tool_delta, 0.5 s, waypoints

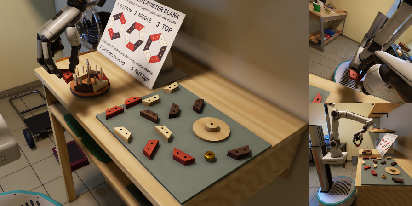R -277 502 896, 8 99 -14, -86 0 -50, 21, tips 21 45 176, 34 87 178, 9 88 177, -14 61 80, -31 59 72. Base. Camera 661, 1 57 82, 100 -2 0

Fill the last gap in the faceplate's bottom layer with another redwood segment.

R427462478498500512485t501513496i498494498m500495498r500500500l501500500 B500500500
